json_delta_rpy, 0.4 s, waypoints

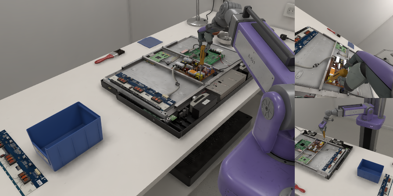R 567 -340 1048, 0 1 -100, 96 -28 0, 2, tips 15 30 121, 16 62 122, 7 32 70, -8 29 64, -17 31 57. Camera -45 626 1596, 57 -56 -59, -71 -70 -2

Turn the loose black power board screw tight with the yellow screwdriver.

{"arm": {"position": {"x": 2.2, "y": 0.7, "z": -1.6}, "rotation": {"roll": -0.3, "pitch": 0.1, "yaw": -43.3}, "grip": 0.00, "thumb": {"thumb_x": 4.9, "thumb_y": 32.5, "thumb_z": -16.6}, "index": {"index_x": 6.1, "index_y": -30.7, "index_z": -12.1}, "middle": {"middle_x": -0.1, "middle_y": -0.1, "middle_z": 0.6}, "ring": {"ring_x": -0.3, "ring_y": 0.1, "ring_z": -1.2}, "little": {"little_x": 0.8, "little_y": 0.1, "little_z": 0.5}}}
